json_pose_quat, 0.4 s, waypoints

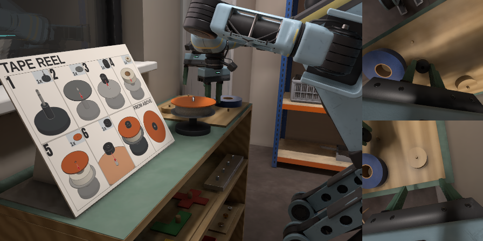R 596 -207 68, -1 35 -94, 100 0 -1, 81. L 459 -29 44, 0 0 -100, 64 77 0, 32. Base. Camera 100 1162 339, 36 -89 -29, -93 -38 1
{"right": {"position": [0.596, -0.207, 0.068], "rotation": [0.128, -0.694, -0.697, -0.124], "gripper": 0.081}, "left": {"position": [0.459, -0.029, 0.044], "rotation": [0.000, 0.338, 0.941, 0.000], "gripper": 0.032}, "base": [0.000, 0.000, 0.000]}

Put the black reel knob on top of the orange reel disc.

{"right": {"position": [0.595, -0.207, 0.068]}, "left": {"position": [0.448, 0.091, 0.132], "rotation": [-0.003, 0.110, 0.994, 0.002], "gripper": 0.024}}
